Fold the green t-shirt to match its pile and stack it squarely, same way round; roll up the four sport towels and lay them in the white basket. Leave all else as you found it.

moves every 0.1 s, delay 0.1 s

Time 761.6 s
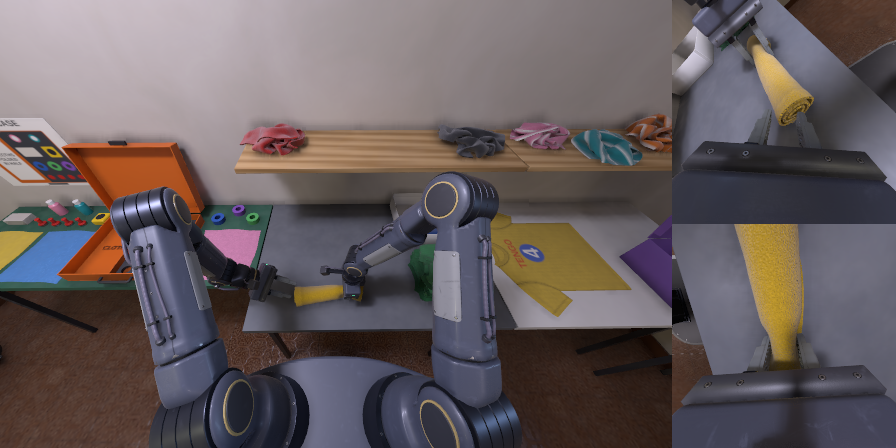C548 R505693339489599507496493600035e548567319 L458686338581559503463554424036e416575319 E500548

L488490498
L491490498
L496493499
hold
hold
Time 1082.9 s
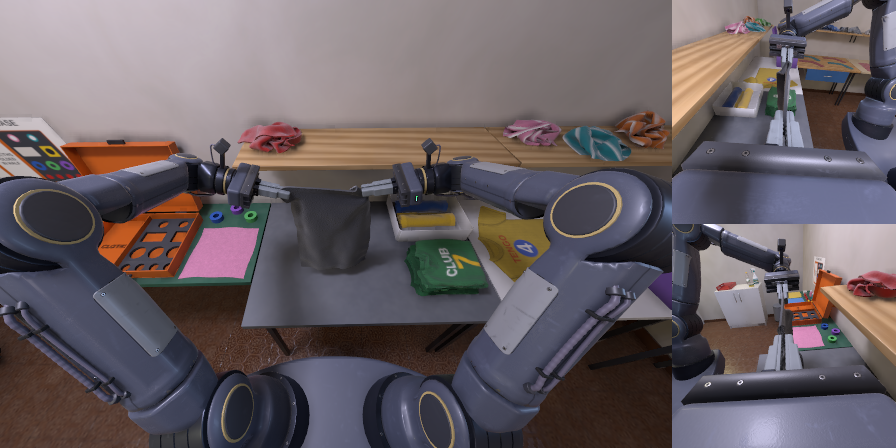C548 R513593359402520500500500600004e570546289 L468595359596528501501500400003e416547286 E500548

hold
hold
hold
hold
hold
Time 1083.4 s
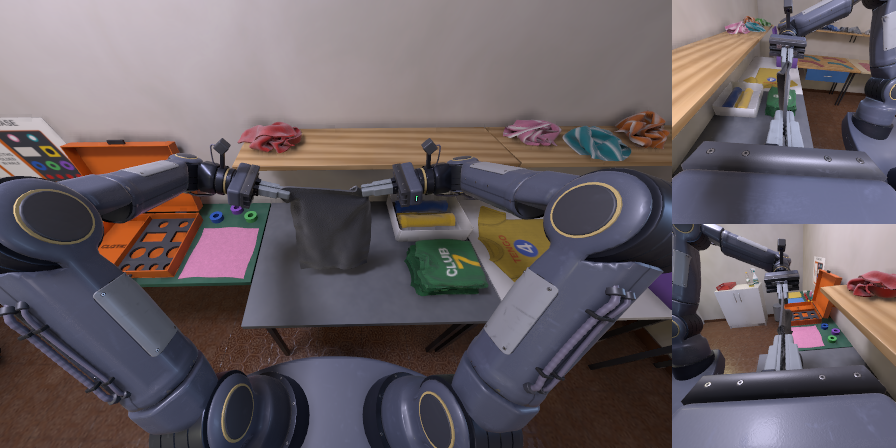C548 R513593359402520500500500600004e570546289 L468595359596528501501500400003e416547286 E500548

hold
hold
hold
hold
hold
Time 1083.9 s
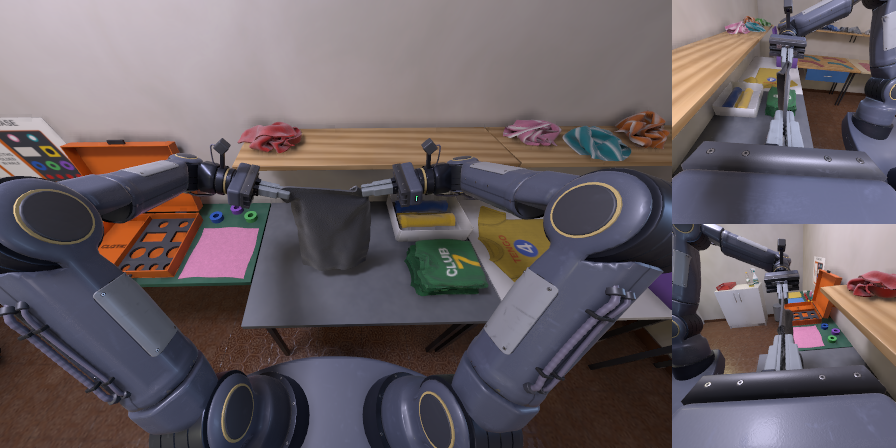C548 R513593359402520500500500600004e570546289 L468595359596528501501500400003e416547286 E500548

hold
hold
hold
hold
hold
